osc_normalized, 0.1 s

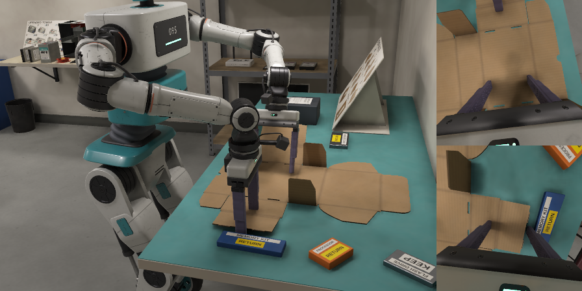R 490 -345 815, 0 4 -100, 6 -100 -4, 101. L 472 -65 818, 2 -32 -95, -100 -7 0, 100. Base. Camera 804 -1227 1379, -37 85 -38, 92 38 -5

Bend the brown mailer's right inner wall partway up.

[-0.001, 0.013, 0.044, 0.000, 0.000, 0.000, -0.56, 0.000, 0.000, 0.000, 0.000, 0.000, 0.000, -0.56, 0.000, 0.000, 0.000]
